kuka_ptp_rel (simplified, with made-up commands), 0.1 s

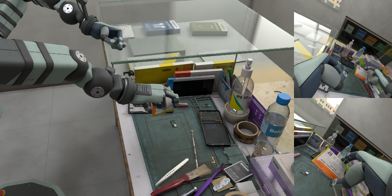R joints 149 17 33 109 34 19 10, 606 -130 159, 43 17 -89, 90 -22 39, 57, tips 12 5 104, 20 74 105, 5 74 105, -9 36 47. L joints 137 51 68 120 34 8 41, 522 57 252, 23 -92 -31, -92 -31 24, 0, tips 18 -37 67, 15 -40 104, 5 -37 62, -8 -34 56. Torso joints 525. Camera 446 -674 620, 17 78 -61, 98 -21 0

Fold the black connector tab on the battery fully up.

R: PTP_REL {A1 -3.11, A2 -2.54, A3 -0.69, A4 -6.70, A5 -0.08, A6 -3.64, A7 -2.30}
R: GRIP(41.9)
L: PTP_REL {A1 1.19, A2 1.66, A3 0.05, A4 0.74, A5 0.84, A6 -1.17, A7 -0.16}
